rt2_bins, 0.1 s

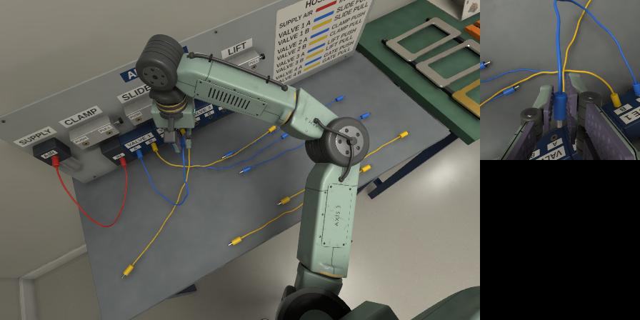R 709 55 225, 2 15 -99, 45 88 14, 13. Base. Camera 338 38 753, 42 -15 -89, -48 -88 -8

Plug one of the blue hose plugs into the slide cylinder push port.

0 138 143 132 130 122 151 255 128 128 128
